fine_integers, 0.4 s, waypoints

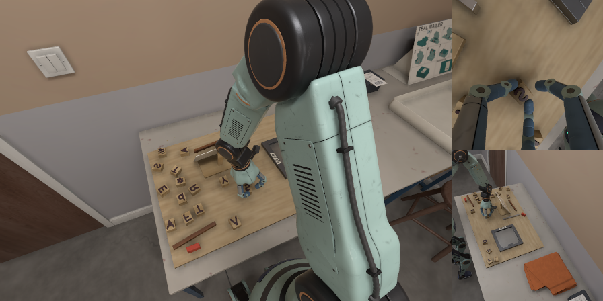R 331 -43 43, -12 -25 -96, -99 -5 14, 36, tips 0 -28 146, 20 12 145, -22 15 146. Base. Camera 41 180 711, 56 -25 -79, -40 -92 0
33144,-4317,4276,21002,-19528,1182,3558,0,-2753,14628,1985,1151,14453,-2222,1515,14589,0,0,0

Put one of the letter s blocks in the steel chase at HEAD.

33293,-4478,5921,20977,-19672,1126,1871,0,-2185,14446,1692,961,14363,-1879,829,14466,-8,-3,0
